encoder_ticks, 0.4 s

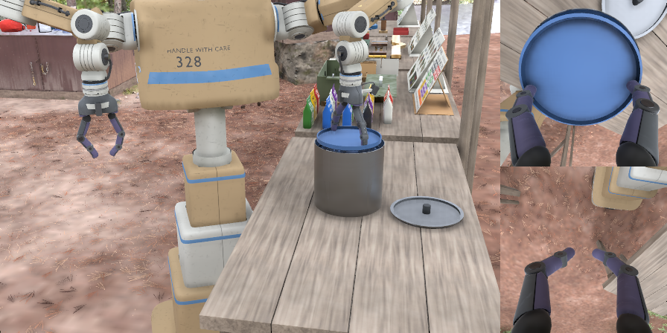R joints 123 45 -122 119 -72 16 65, 344 -315 251, 0 0 -100, -8 100 0, 27, tips 0 -22 146, 0 21 146. L joints 124 56 -131 131 -69 5 -10, 293 352 209, 1 0 -100, 98 18 1, 126, tips 0 76 144, 0 -83 141. Torso joints 585. Base. Camera 1746 -229 722, -91 19 -36, 21 98 -3
3448,2564,659,3402,1225,2227,2790,27,0,-22,146,0,21,146,3460,2687,558,3537,1262,2109,1930,126,0,76,144,0,-83,141,585,0,0,2048

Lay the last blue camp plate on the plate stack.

3448,2564,659,3402,1224,2228,2790,27,0,-22,146,0,21,146,3381,2702,583,3526,1270,2047,1913,119,0,73,146,0,-71,146,584,0,0,2048
